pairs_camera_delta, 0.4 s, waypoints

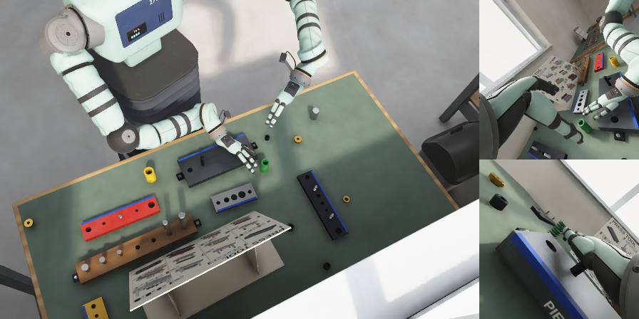R 2 10 1375, 26 71 65, 61 40 -68, 23, tips 47 87 62, 23 120 81, 4 126 90. L 106 -136 1214, -31 63 71, 40 -59 70, 81, tips 13 10 103, 18 -89 104, 3 -90 105. Base. Camera 1229, 4 -45 -89

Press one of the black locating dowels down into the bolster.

R: position x=+0 y=+6 z=+8 rotation rx=-0.6 ry=+0.6 rz=+0.0 grip=+1 thumb thumb_x=+1 thumb_y=+0 thumb_z=-1 index index_x=+0 index_y=+0 index_z=+0 middle middle_x=+0 middle_y=+1 middle_z=-3 | L: position x=+2 y=+2 z=+0 rotation rx=+0.1 ry=-0.1 rz=+0.0 | base forward=+0 left=+0 turn_left=+0.0
